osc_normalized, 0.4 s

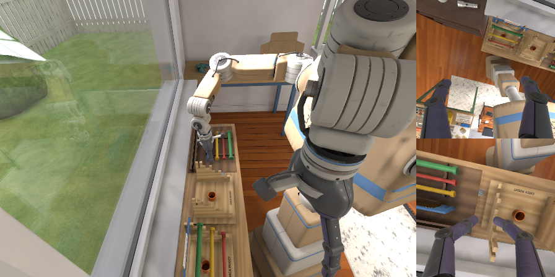R 367 -320 1040, -15 2 -99, 16 99 0, 27, tips 0 -22 146, 0 22 147. L 389 241 1462, 0 0 -100, 0 -100 0, 126, tips 0 75 146, 0 -74 147. Base. Camera 562 361 1800, -19 -72 -67, -95 30 -4

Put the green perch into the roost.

[-0.331, -0.358, -0.172, -0.039, -0.077, 0.669, 0.57, 0.000, 0.000, 0.000, 0.000, 0.000, 0.000, 0.000, -0.002, 0.000, 0.000, 0.000, 0.000, -1.00, 0.000, 0.000, 0.000, 0.000, 0.000, 0.000, 0.000, 0.000, 0.000]
